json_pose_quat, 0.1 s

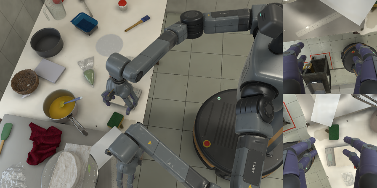R 622 292 811, 6 20 -98, 99 -13 3, 84, tips 22 -52 176, 22 51 176, -22 52 176, -22 -52 176. L 462 543 804, 0 0 -100, 0 -100 0, 151, tips 22 88 176, 22 -88 176, -22 -88 176, -22 88 176. Camera 230 742 1952, 24 -41 -88, -93 -34 -10
{"right": {"position": [0.622, 0.292, 0.811], "rotation": [0.057, -0.747, -0.656, -0.091], "gripper": 0.084, "thumb": [0.022, -0.052, 0.176], "index": [0.022, 0.051, 0.176], "middle": [-0.022, 0.052, 0.176], "ring": [-0.022, -0.052, 0.176]}, "left": {"position": [0.462, 0.543, 0.804], "rotation": [0.000, 1.000, 0.000, 0.000], "gripper": 0.151, "thumb": [0.022, 0.088, 0.176], "index": [0.022, -0.088, 0.176], "middle": [-0.022, -0.088, 0.176], "ring": [-0.022, 0.088, 0.176]}}

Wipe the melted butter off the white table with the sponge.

{"right": {"position": [0.622, 0.291, 0.812], "rotation": [0.057, -0.747, -0.656, -0.088], "thumb": [0.022, -0.053, 0.176], "index": [0.022, 0.052, 0.176]}}
